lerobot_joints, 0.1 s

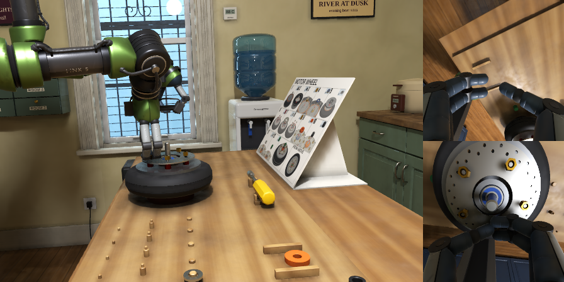R joints -21 -2 96 39 -90 97, 404 -21 105, 0 -1 -100, 26 -96 1, 0, tips 0 -8 127, 12 4 128, -12 5 128. L joints 30 -5 109 34 -83 123, 444 362 169, 0 0 -100, 87 -49 0, 16, tips 0 17 129, 12 -16 131, -12 -15 131. Torso joints 837. Base. Camera 486 -801 284, 7 98 -18, 100 -8 -4
{"right_j1.pos": -21.2, "right_j2.pos": -2.2, "right_j3.pos": 96.1, "right_j4.pos": 39.2, "right_j5.pos": -89.5, "right_j6.pos": 97.2, "right_grip.pos": 0, "right_thumb_x.pos": 0.0, "right_thumb_y.pos": -7.6, "right_thumb_z.pos": 127.1, "right_index_x.pos": 11.5, "right_index_y.pos": 4.4, "right_index_z.pos": 127.8, "right_middle_x.pos": -11.5, "right_middle_y.pos": 4.9, "right_middle_z.pos": 128.3, "left_j1.pos": 30.0, "left_j2.pos": -4.6, "left_j3.pos": 109.3, "left_j4.pos": 33.8, "left_j5.pos": -82.9, "left_j6.pos": 123.3, "left_grip.pos": 13, "left_thumb_x.pos": 0.0, "left_thumb_y.pos": 17.1, "left_thumb_z.pos": 129.5, "left_index_x.pos": 11.5, "left_index_y.pos": -16.1, "left_index_z.pos": 131.0, "left_middle_x.pos": -11.5, "left_middle_y.pos": -15.4, "left_middle_z.pos": 130.5, "t1.pos": 837.4, "forward.pos": 0.0, "left.pos": 0.0, "turn_left.pos": 0.0}

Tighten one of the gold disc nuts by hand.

{"right_j1.pos": -23.9, "right_j2.pos": -8.4, "right_j3.pos": 102.2, "right_j4.pos": 29.2, "right_j5.pos": -66.0, "right_j6.pos": 130.4, "right_grip.pos": 0, "right_thumb_x.pos": 0.0, "right_thumb_y.pos": -2.9, "right_thumb_z.pos": 124.8, "right_index_x.pos": 11.5, "right_index_y.pos": 3.5, "right_index_z.pos": 127.4, "right_middle_x.pos": -11.5, "right_middle_y.pos": 3.5, "right_middle_z.pos": 127.5, "left_j1.pos": 29.8, "left_j2.pos": -4.6, "left_j3.pos": 109.4, "left_j4.pos": 33.7, "left_j5.pos": -82.9, "left_j6.pos": 123.4, "left_grip.pos": 13, "left_thumb_x.pos": 0.0, "left_thumb_y.pos": 17.4, "left_thumb_z.pos": 129.5, "left_index_x.pos": 11.5, "left_index_y.pos": -16.0, "left_index_z.pos": 131.0, "left_middle_x.pos": -11.5, "left_middle_y.pos": -15.4, "left_middle_z.pos": 130.2, "t1.pos": 837.3, "forward.pos": 0.0, "left.pos": 0.0, "turn_left.pos": 0.0}
